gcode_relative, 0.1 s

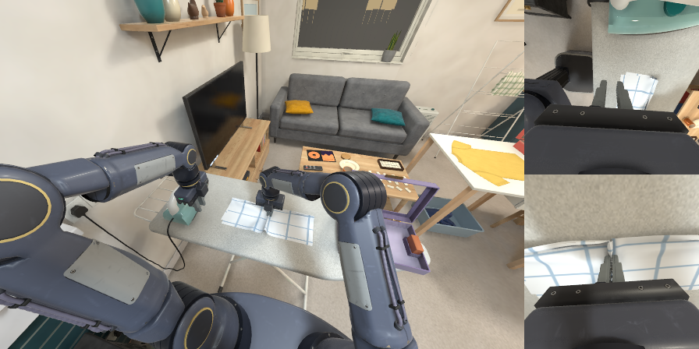R 485 107 893, 0 0 -100, 1 -100 0, 2. L 351 333 1046, 0 -1 -100, 100 0 0, 18. Base. Camera 51 23 1553, 70 19 -69, 26 -96 0

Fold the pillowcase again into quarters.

T1 G91 G1 X0.0 Y0.5 Z4.5 A0.0 B0.0 C0.0 S0.2
